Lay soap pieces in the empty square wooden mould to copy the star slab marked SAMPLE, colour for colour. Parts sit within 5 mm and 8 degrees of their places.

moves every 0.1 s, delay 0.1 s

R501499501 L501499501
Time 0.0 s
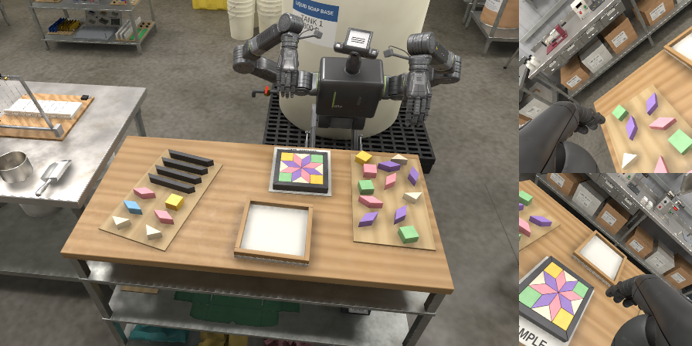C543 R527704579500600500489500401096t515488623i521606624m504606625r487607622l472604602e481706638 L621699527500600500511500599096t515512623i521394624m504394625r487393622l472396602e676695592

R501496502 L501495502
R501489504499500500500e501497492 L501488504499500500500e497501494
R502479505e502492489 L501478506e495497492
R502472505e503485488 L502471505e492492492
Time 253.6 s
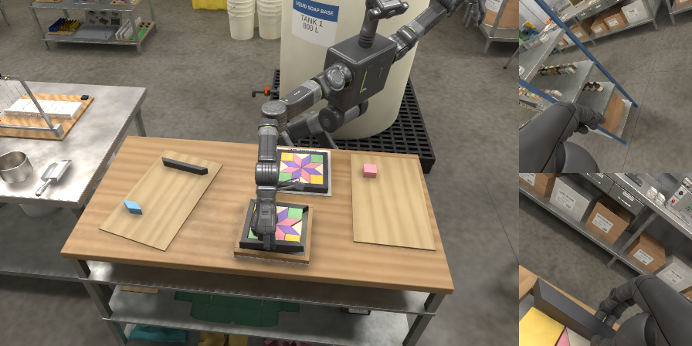C543 R506762442506600496486497401014t516533624i524561625m507561626r490543556l478542551e510716546 L702668645500600500434500575096t515512623i521394624m504394625r487393622l472396602e715675712

R502502500
R501504500
R500505500
R500505500
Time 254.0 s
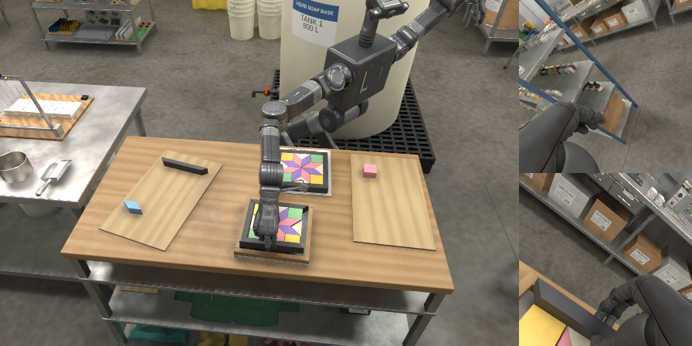C543 R506763442501600497486497401014t516533624i524561625m507561626r490543556l478542551e511716545 L702668645500600500434500575096t515512623i521394624m504394625r487393622l472396602e715675712

R501504499
R501502500
R501500500
hold
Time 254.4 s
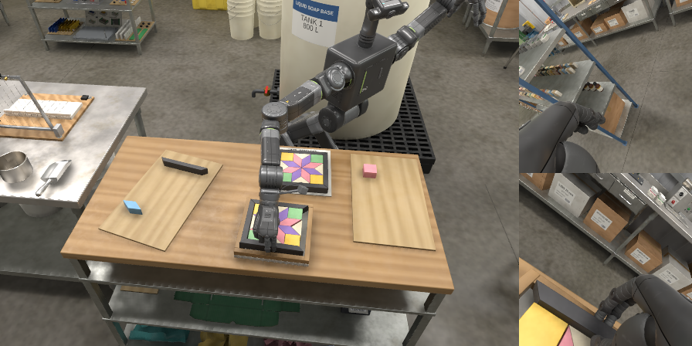C543 R506765441501600497486497401014t516533624i524561625m507561626r490543556l478542551e511717545 L702668645500600500434500575096t515512623i521394624m504394625r487393622l472396602e715675712

hold
R501497500
R502496500
R503496500
R504498500
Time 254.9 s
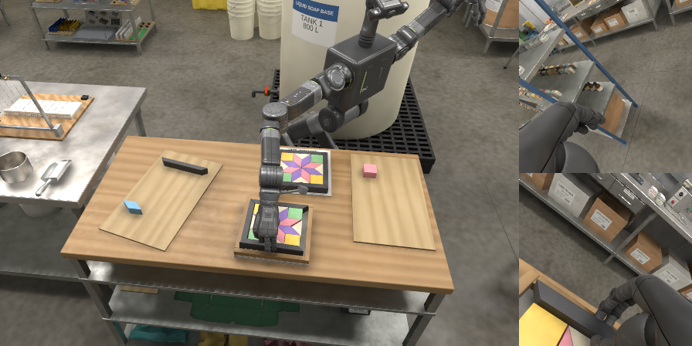C543 R506765441501600497486498401014t516533624i524561625m507561626r490543556l478542551e511717545 L702668645500600500434500575096t515512623i521394624m504394625r487393622l472396602e715675712

R503500500
R502501500
hold
hold
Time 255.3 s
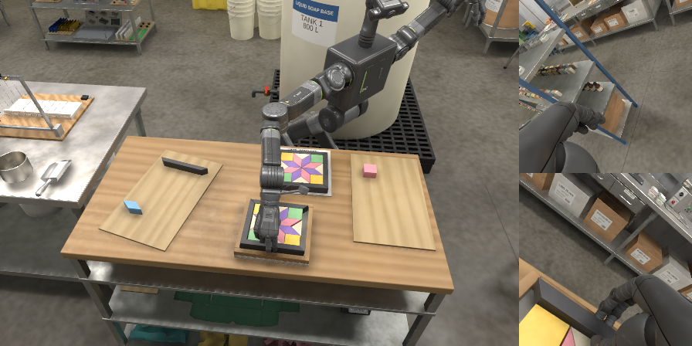C543 R506765441501600497486497401014t516533624i524561625m507561626r490543556l478542551e511717545 L702668645500600500434500575096t515512623i521394624m504394625r487393622l472396602e715675712

hold
R501499501t501514495i499492497m499493497
Rt500505499i500497499m500498499
Rt500499500i500501500m500501500
Rt500499500i500502500m500501500
Rt500498500i500502500m500502500
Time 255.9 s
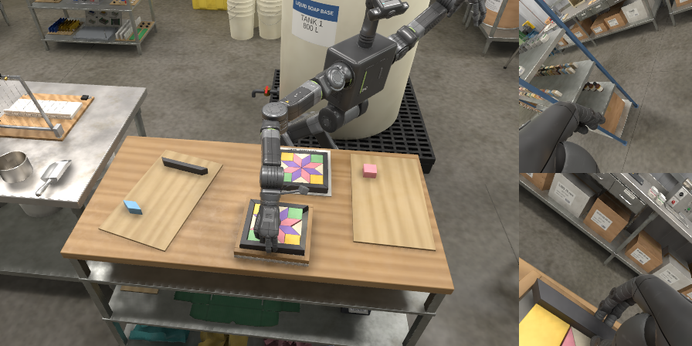C543 R507765441501600497486497401016t515531624i524562625m507562626r490543556l478542551e511717545 L702668645500600500434500575096t515512623i521394624m504394625r487393622l472396602e715675712

Rt500498500i500502500m500502500
Rt500494500i500505500m500506500r500499501l500499501
Rt500493500r500500503
Rt500493500r500498506l501498505
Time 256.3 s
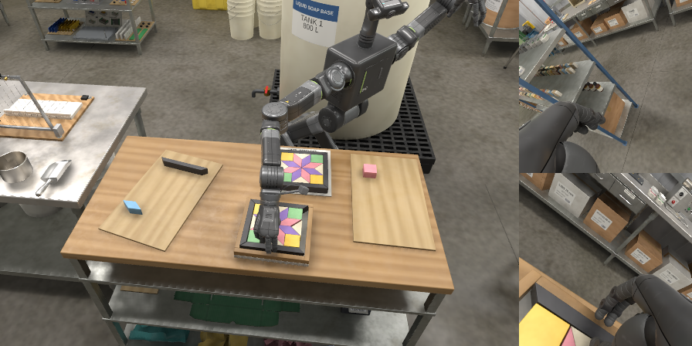C543 R506765441501600497486497401022t515529624i524566625m507566626r490543556l478541551e511717545 L702668645500600500434500575096t515512623i521394624m504394625r487393622l472396602e715675712

Rr500499503l501499504
R501497501t499497500r500497504
R498486504r500498503l500500502
R493474510500501500500t500501500r500499503
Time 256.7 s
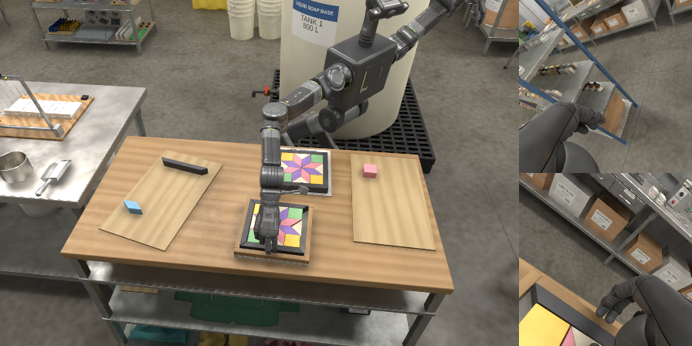C543 R507765441501600497486498401031t515522624i524568625m507569626r490541562l478540555e511717545 L702668645500600500434500575096t515512623i521394624m504394625r487393622l472396602e715675712

R481473523t500502500r500500502l500500502
R471482537500502500500i500501500
R463491545500502500500r500501502l501500502
R461496548501503500500t500501500e479461541
